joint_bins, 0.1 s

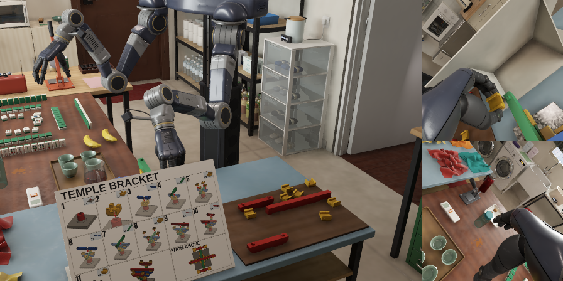R joints 12 45 4 104 7 -113 -11, 521 -281 318, 0 0 -100, 100 0 0, 96, tips 15 -12 123, 21 106 124, 4 106 125, -13 107 122, -28 104 102. L joints 26 41 -20 75 -18 -91 51, 580 409 182, 0 3 -100, -47 -88 -3, 25, tips 15 -28 124, 24 -68 125, 6 -68 125, -10 -43 56, -22 -42 51. Torso joints 687. Base. Camera 1340 1281 837, -67 -61 -42, -68 73 1

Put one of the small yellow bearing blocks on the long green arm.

128 128 128 128 128 128 128 255 128 128 128 128 128 128 128 128 128 128 128 128 128 128 128 125 131 128 121 126 128 135 28 128 128 128 128 128 128 128 128 128 128 128 128 128 128 128 128 128 128 128
